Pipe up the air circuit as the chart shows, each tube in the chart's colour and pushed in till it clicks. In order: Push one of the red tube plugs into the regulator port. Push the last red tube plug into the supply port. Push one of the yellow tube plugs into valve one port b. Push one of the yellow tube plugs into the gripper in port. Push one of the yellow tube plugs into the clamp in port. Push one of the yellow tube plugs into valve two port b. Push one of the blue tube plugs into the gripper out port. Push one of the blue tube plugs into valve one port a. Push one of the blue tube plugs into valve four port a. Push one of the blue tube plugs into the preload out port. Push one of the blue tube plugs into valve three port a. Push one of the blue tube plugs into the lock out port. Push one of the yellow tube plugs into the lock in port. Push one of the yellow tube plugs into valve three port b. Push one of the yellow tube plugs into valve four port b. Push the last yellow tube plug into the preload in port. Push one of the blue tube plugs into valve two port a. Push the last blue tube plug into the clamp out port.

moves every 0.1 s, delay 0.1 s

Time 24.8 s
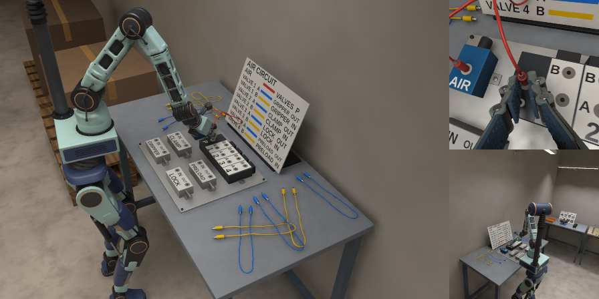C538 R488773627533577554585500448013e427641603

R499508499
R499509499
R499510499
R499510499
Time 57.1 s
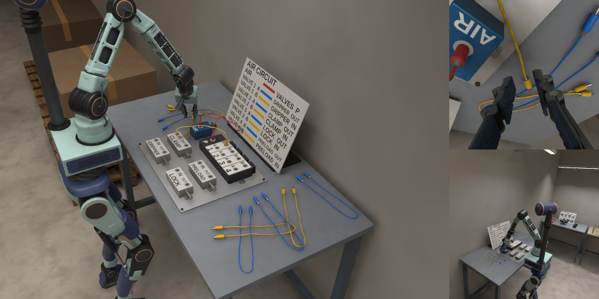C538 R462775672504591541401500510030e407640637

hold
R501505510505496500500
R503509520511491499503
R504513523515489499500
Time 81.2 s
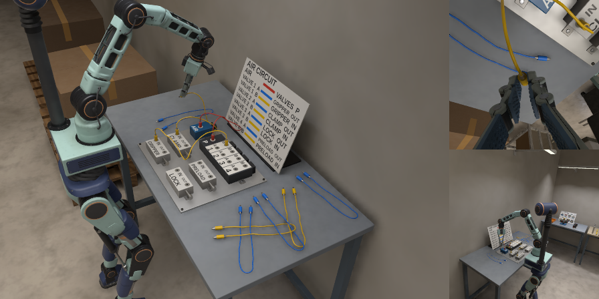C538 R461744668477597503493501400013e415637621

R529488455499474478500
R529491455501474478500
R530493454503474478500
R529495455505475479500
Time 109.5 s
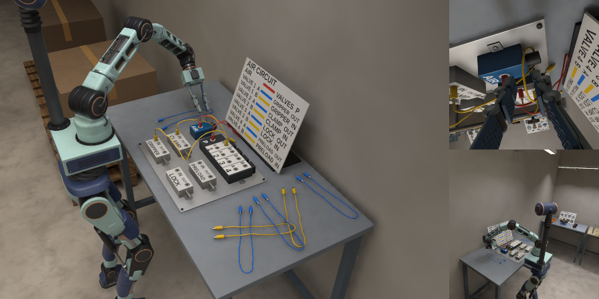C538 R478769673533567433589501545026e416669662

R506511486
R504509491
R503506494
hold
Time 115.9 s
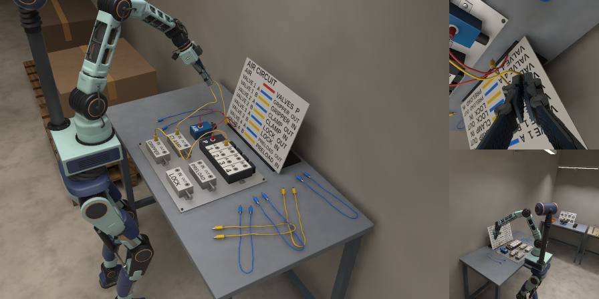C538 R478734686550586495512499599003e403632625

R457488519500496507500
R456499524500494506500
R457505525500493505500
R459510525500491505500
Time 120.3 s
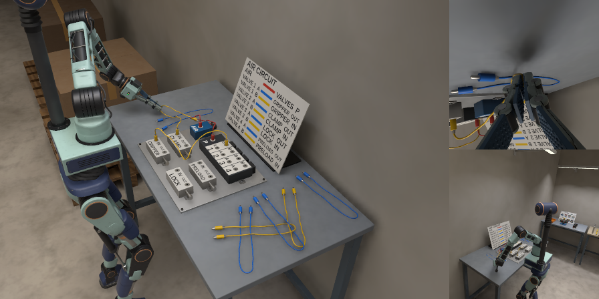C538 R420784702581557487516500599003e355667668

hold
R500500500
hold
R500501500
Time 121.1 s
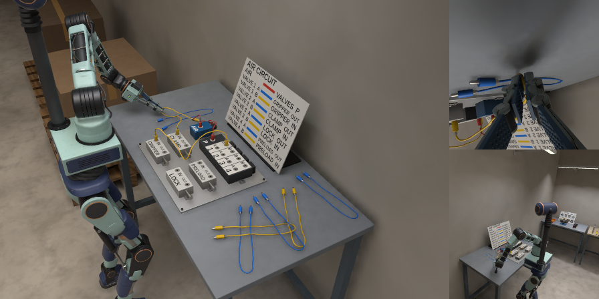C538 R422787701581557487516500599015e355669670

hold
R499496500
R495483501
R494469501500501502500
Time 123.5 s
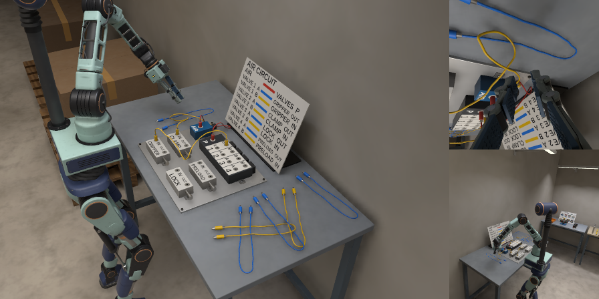C538 R447764692559579482529499596024e382643651

hold
hold
R514496494501502503500
R529492489501505506500
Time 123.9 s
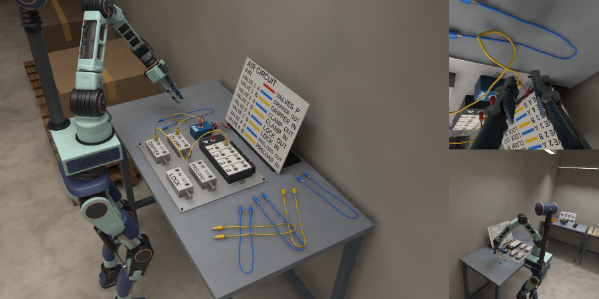C538 R449763691558579482530499595024e384643650

R539491485502506507500
R539493485503505507500
R535495486503504506500
R528497488502504505500
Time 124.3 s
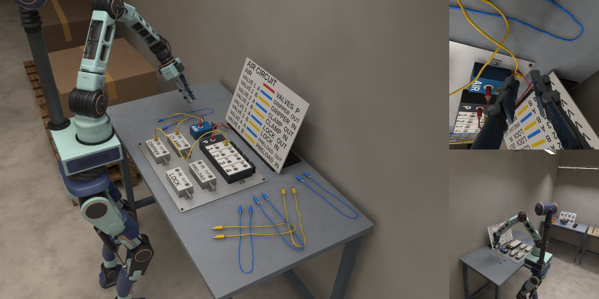C538 R465760685548585481538500593024e396641645

R517498494
hold
hold
hold
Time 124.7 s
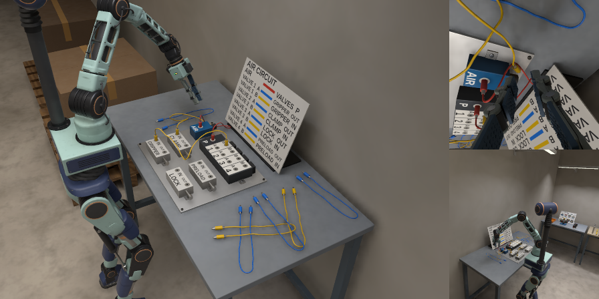C538 R470760683546587480540500592024e399641644

R502511497502507504503
R504523495504515507503
R506531493505517508500
R506533493505515507500
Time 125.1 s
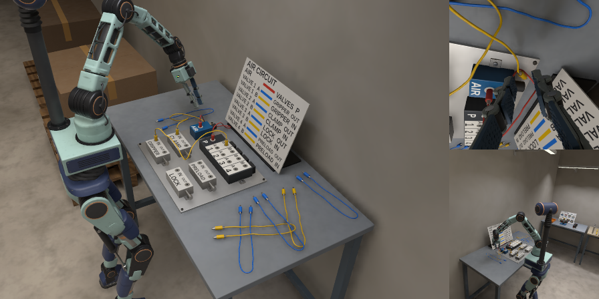C538 R472770681533592478557499582027e405645646

R505532494504512506500
R506530495503508504500
R506525496502505502500
R504518497501503501473e505511507
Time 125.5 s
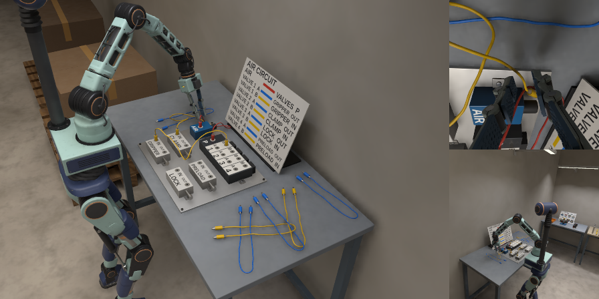C538 R474781679526594477566500576027e413653649

R501509499
R500503500
hold
hold
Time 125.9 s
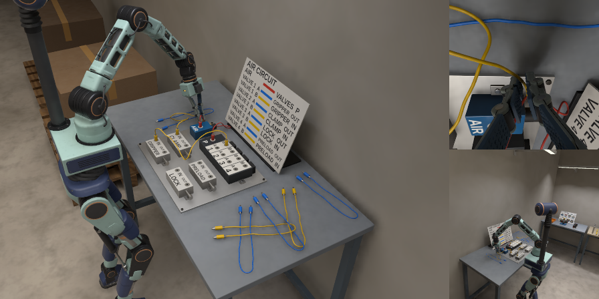C538 R474783678526594477566500575003e414654651

hold
R500498500
R501487499498500497500
R501474498495499494500
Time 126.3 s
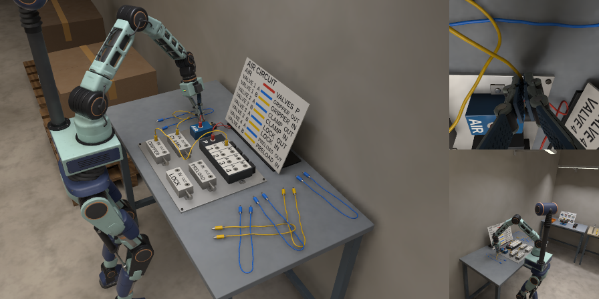C538 R475781678527593476566500575003e412653650

R501466501493496491500
R501465504492492490500
R500476512494484493500
R499490520497477497500
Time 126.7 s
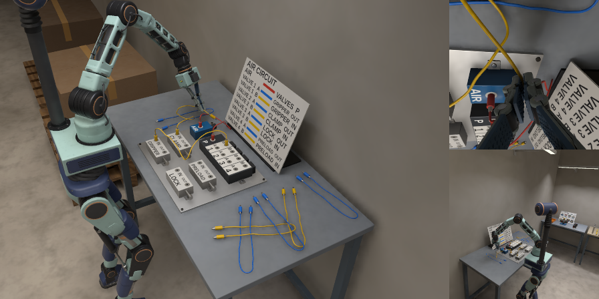C538 R474768682543587474552500586003e403648650

R500504523500474499500
R499513524501473501500
R499520520502474505500
R500525515502476509500
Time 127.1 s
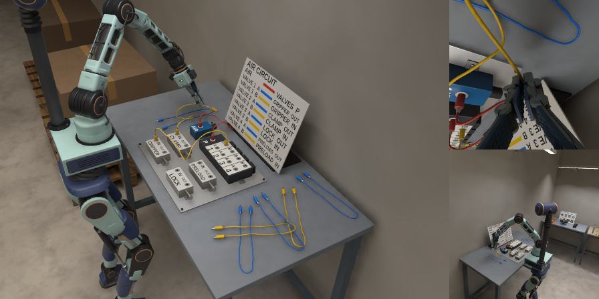C538 R474772690547588490520500598003e403648649

R501530509502483511500
R501532505502491510500
R501529503501496507500
R500522501
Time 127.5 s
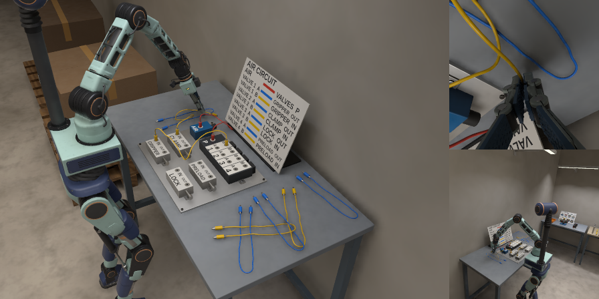C538 R475787693535594499502500600003e415653648

R500511501501500501500
hold
R500500499
hold
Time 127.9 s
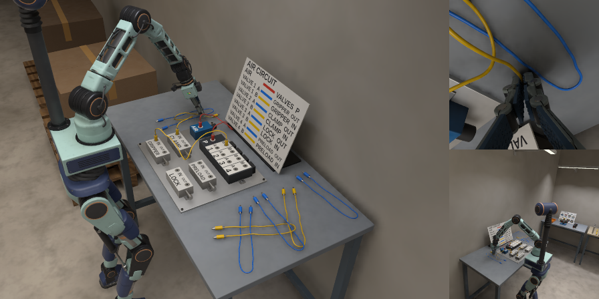C538 R475788693534594500503500600003e416655649

hold
hold
hold
R500498504500508500500
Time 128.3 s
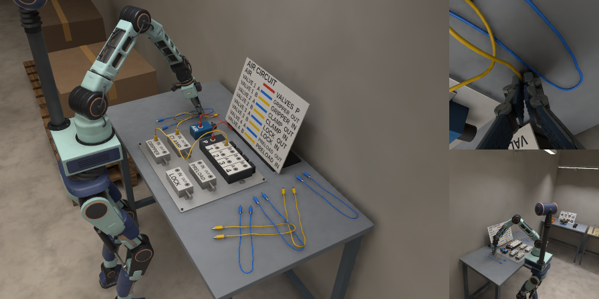C538 R475788693534594499504500600003e416655649

R500497507500517500500
R500497509500521500500
R500498509500521500500
R501498509500520500500
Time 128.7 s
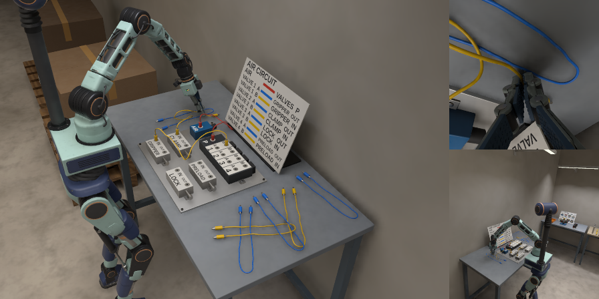C538 R475787697532594489534499594003e415658653

R501499509499520500500
R501500509500520500500
R500501509500521500500
R500501509500520500500
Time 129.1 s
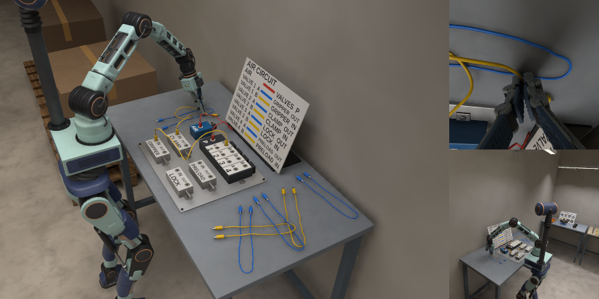C538 R475787701527594480561500579003e416665659

R500501509500519500525
R500501505500511500500
R501500502500504500500
hold
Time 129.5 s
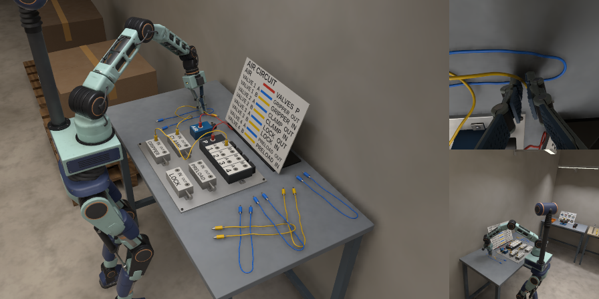C538 R475787703524594476571500570021e417670661

hold
hold
R500498500500498499500
R501488499497493496500
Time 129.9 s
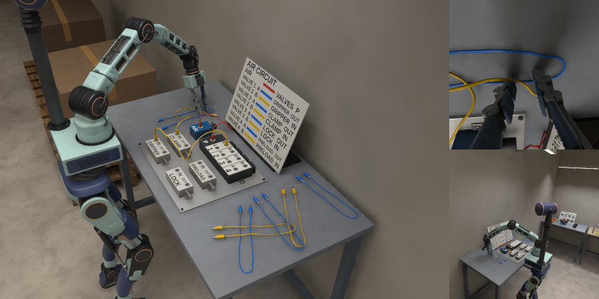C538 R475786703526594476570499572028e416670661

R502479497493487493500
R503479495492483490500e473485504
R505486492492481488500
R506492490492481487500
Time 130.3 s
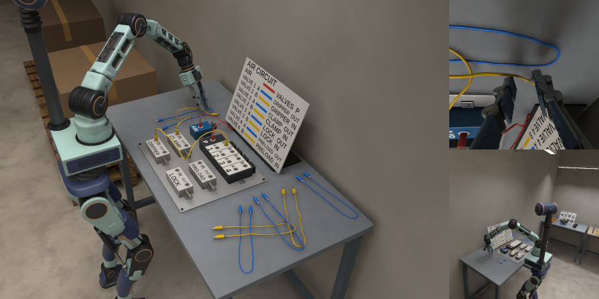C538 R476779701543587475552499585028e406664662

R507497490493481487500
R507500490494481486500
R507500490495482487500
R503500494497489492500
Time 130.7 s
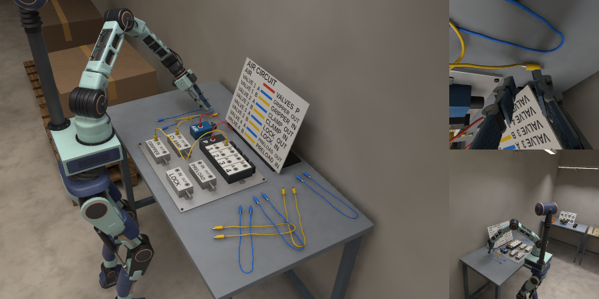C538 R480778696566573483524500597028e394662665

hold
R501500500500500499500
hold
hold
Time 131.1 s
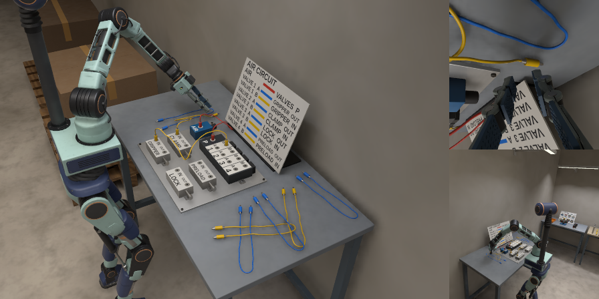C538 R480778696568572484523500597028e391662666

R505504501500493501505
R511507502500485501509
R512508502501482501500
R509510503501482501500
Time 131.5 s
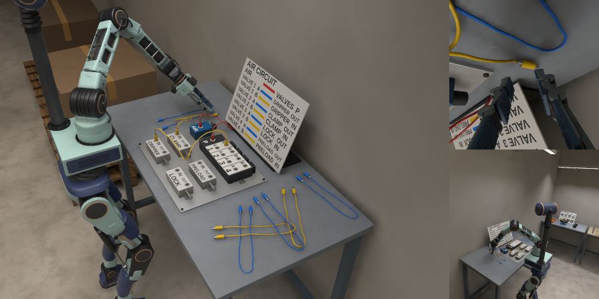C538 R483781697569573496506500600037e390662667

R508512501500482502500
R506514500500483502500
R505512501500489501500e459543526
R503508504e478532516
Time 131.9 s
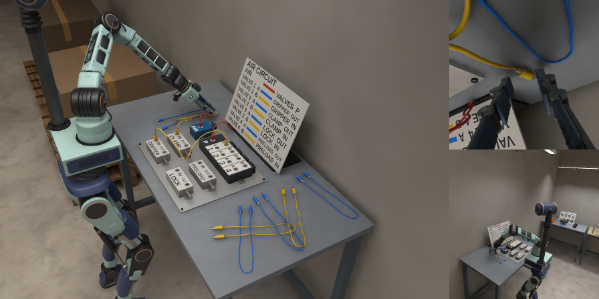C538 R486787697566575512482500598037e377675675

R504509501e492520509
R501508500500499500500e494515506
R499504501e496508503
R500505501500500500500e498505502
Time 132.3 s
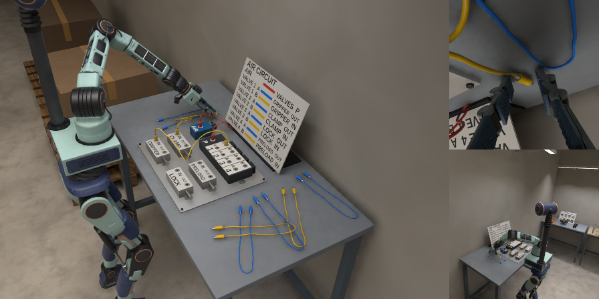C538 R487788697566574513481500598037e374680678

Re500503501
hold
R500504501
R499502501
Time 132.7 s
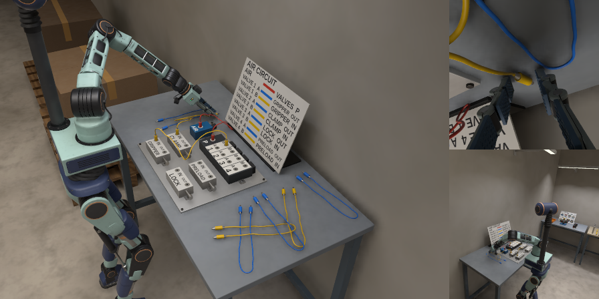C538 R487788697566574512481500598037e374680678

R498499500
R498500500
R499502500500500500463
hold
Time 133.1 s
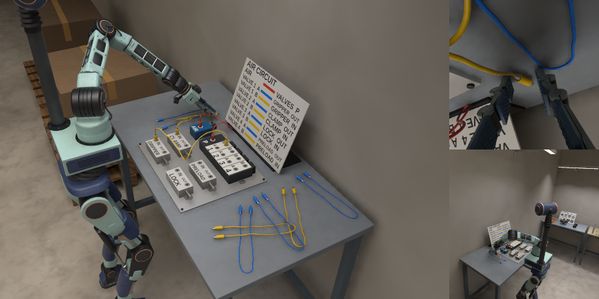C538 R486788697566574512481500598034e374680677

hold
hold
hold
hold
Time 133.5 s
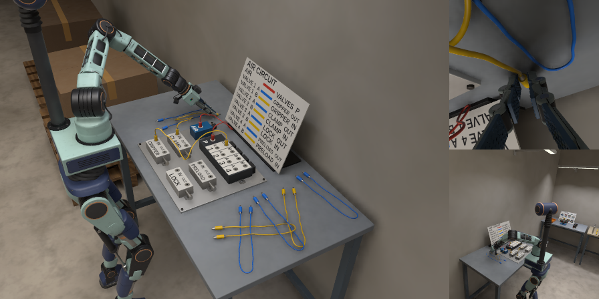C538 R486788697566574512481500598013e374680678

R499501500
R498495499500502502500
R497488499500504503500
R499480500500505502500
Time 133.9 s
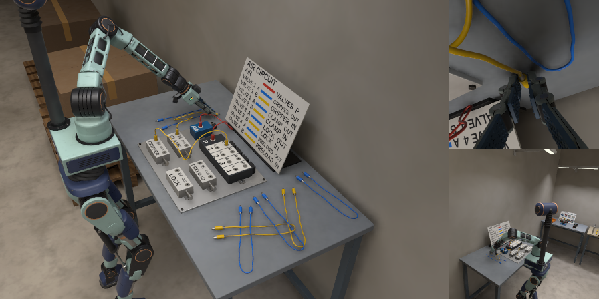C538 R486785697565575510485500599013e382670673

R497475501500506502500
R490466500500511506500e543454454
R481456499500515509500
R473451497500518511500
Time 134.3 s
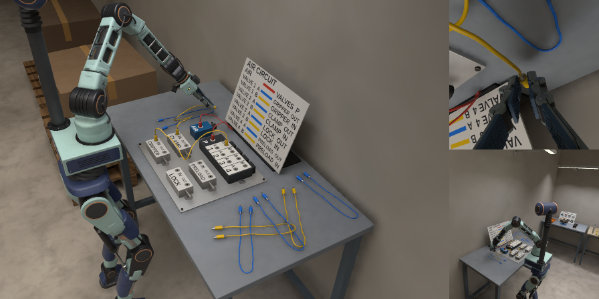C538 R481772697561580501500499600013e399650654

R469453495500518511500
R467454495500516510500
R467452493501515509500
R468452489502515508500
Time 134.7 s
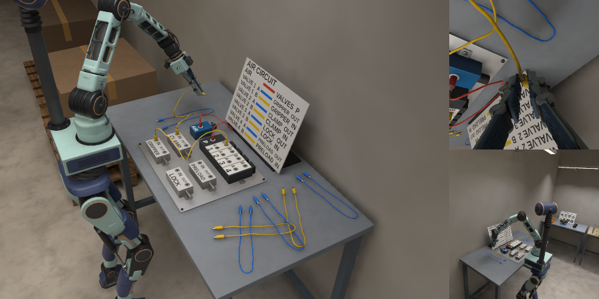C538 R468751694548587489523499597013e398639640

R470452485502515508500
R472454480502515508500
R474454475502516508500
R477457470502517508500
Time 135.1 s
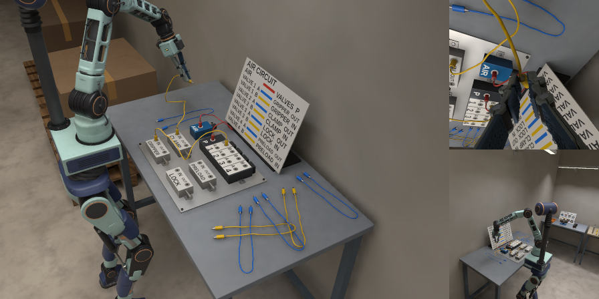C538 R455730686535592484544499590013e393630626

R480459466503517508500
R484462461504517508500
R490465457505517507500
R498469454505518508500
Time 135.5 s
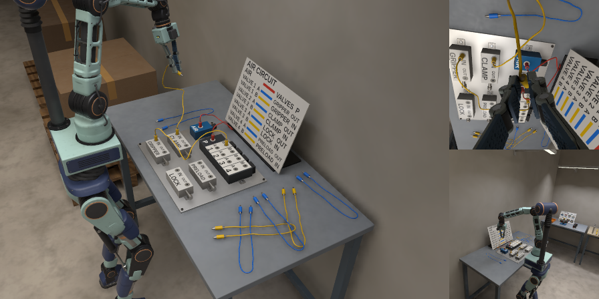C538 R448711667520597485566498575013e386624610

R505474453506519508500
R513478452507519508500
R519483450508519507500
R525489452509519507500
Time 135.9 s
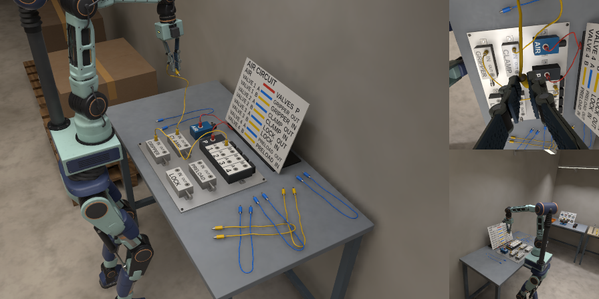C538 R453703649507599491583499556013e382622599

R529494454509519506500
R535499457510518505500
R537503460510517504500
R539507464510516503500
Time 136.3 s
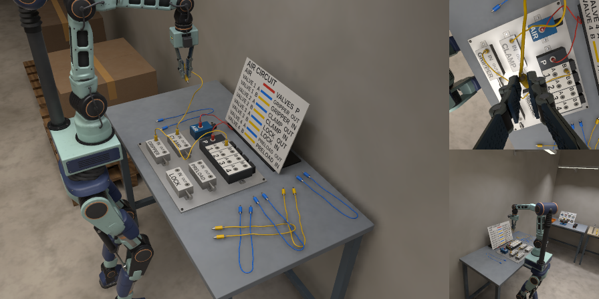C538 R469702628497600508596501529013e386623598

R538509468510515502500
R534510473508513501500
R528508478507511500500
R517505487
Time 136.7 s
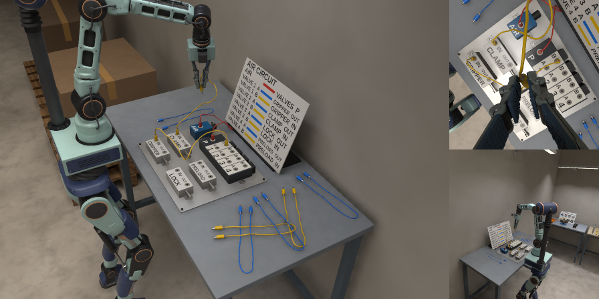C538 R482706618497598520599501513013e397625601

R506502495501502499500
hold
hold
hold
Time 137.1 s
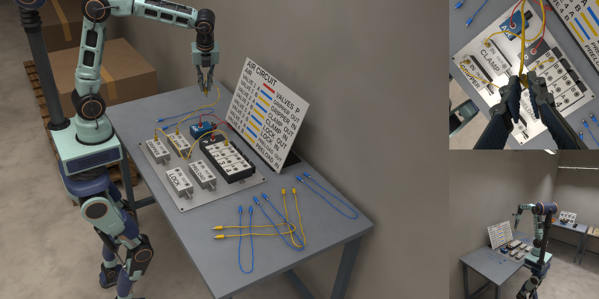C538 R483706617498598521599499511013e398625601

hold
hold
hold
hold
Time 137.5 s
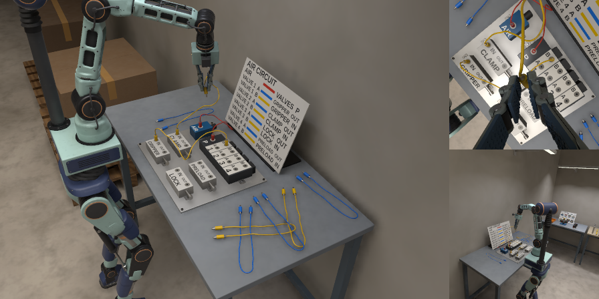C538 R483706617498598521599500511013e398625601

R501502499501500500500
R508517493503502501500
R515534486506504501500
R522546481512508501500e532511503
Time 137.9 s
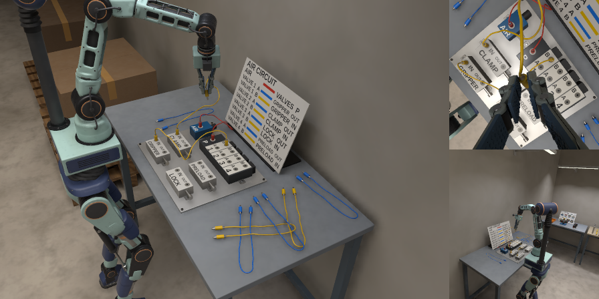C538 R487716613497596527600501508013e403627601

R524549479517511500500e538515499
R524552479520513499500
R525552480521514498500
R524551483521514497500
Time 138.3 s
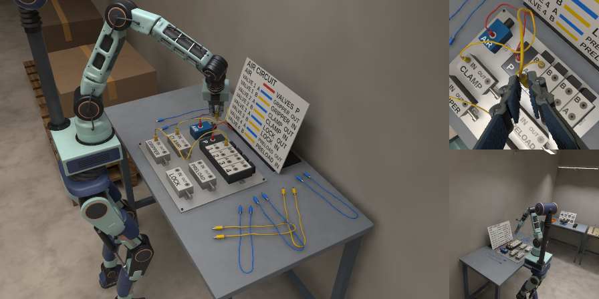C538 R498739604505584554599501489013e422635598

R524552485520515496500
R522551493517513495500
R519548502513510496500
R513539511508506497500
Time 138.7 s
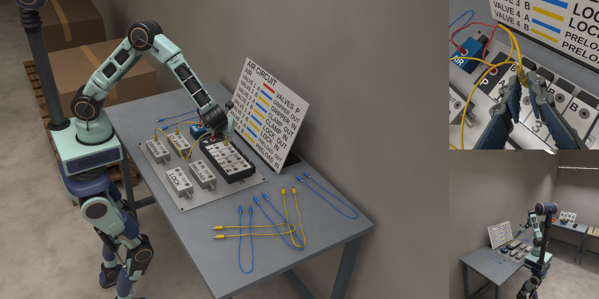C538 R506760603518569570596501474013e439649587

R509529515503503498500e516517501
R504515511e508508506
R501505505500501500500
R500500500
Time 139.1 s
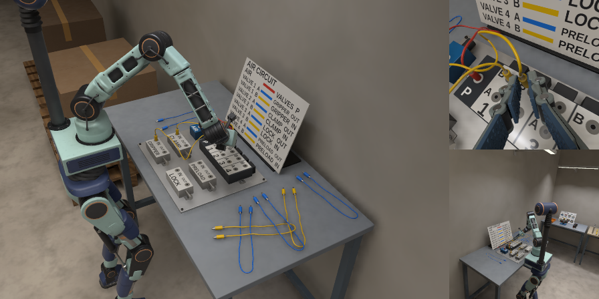C538 R508766606521567571596500472013e444654588

hold
hold
hold
R502504498501500502500
R504509496501500504500
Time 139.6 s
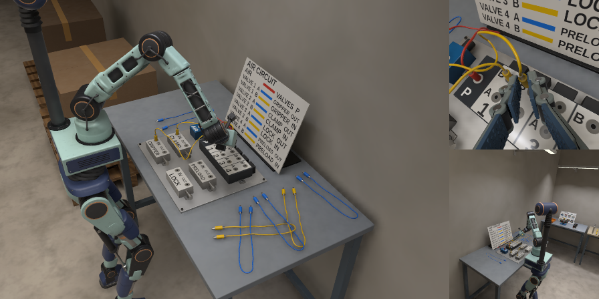C538 R508766606521567571596500472013e444654587

R504510497501500504500
R502508499
R500506500
R499505499
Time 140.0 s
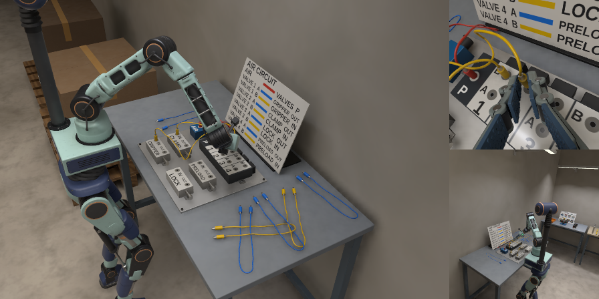C538 R509770605518567572596505472013e447658586

R500504500
R500504500
hold
hold
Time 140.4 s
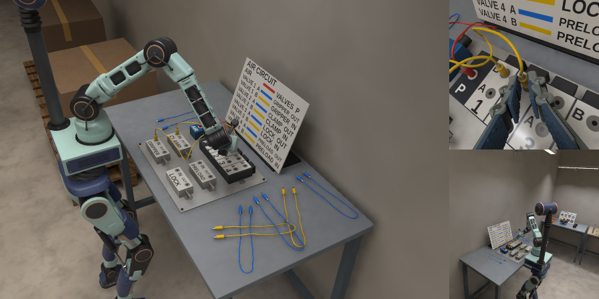C538 R509771605518567572596505472013e448659586

hold
R500504500
R499506499
R499508499
R499507499
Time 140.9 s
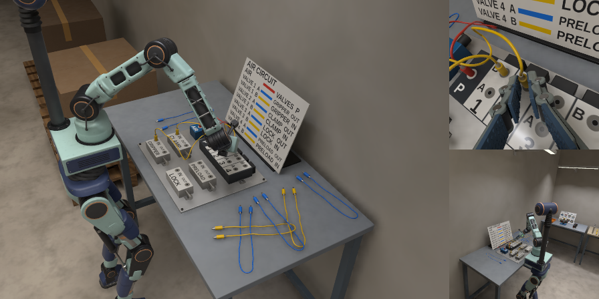C538 R509772605518566573596505472013e448659585

R499508499
R499510499
R499510499
R499510499
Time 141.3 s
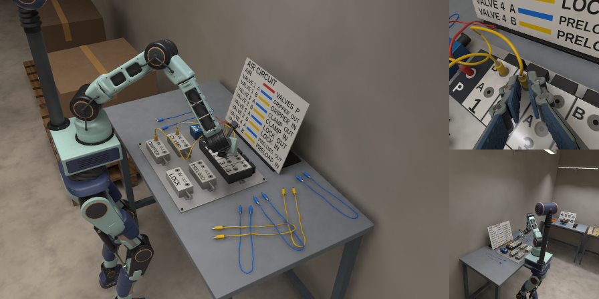C538 R509773605518566573596504472013e449660585

R499507500
hold
R500507501
R500506501
R500504501
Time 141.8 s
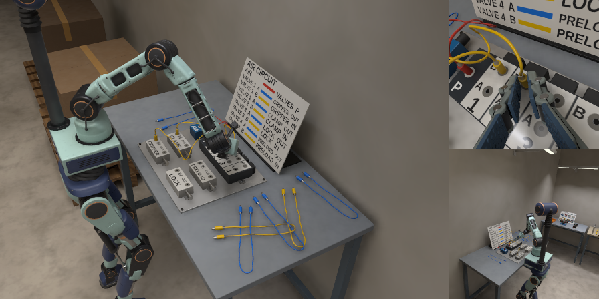C538 R509774605518566573596505472013e449661585

R499501501
R499499501
R499498500
hold
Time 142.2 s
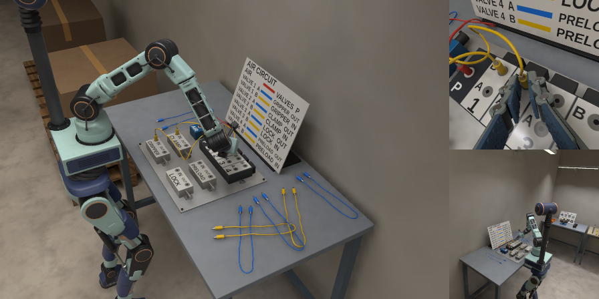C538 R509774605518567572596505472013e448660586

hold
R499498500500499500510
hold
hold
hold
